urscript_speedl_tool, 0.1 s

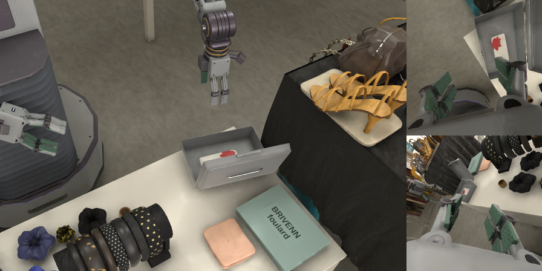R -345 881 719, 89 45 1, -42 84 -34, 60. L 82 885 930, 1 100 -2, 29 -2 -96, 90. Camera 1096, 4 76 64, 100 -6 0

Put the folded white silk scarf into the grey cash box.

speedl(in_tool([0.000, 0.000, 0.000, 0.00, 0.00, 0.00]), a=5) # right
rq_move(119) # right
speedl(in_tool([-0.001, -0.011, -0.006, 0.00, 0.00, 0.00]), a=5) # left
rq_move(49) # left
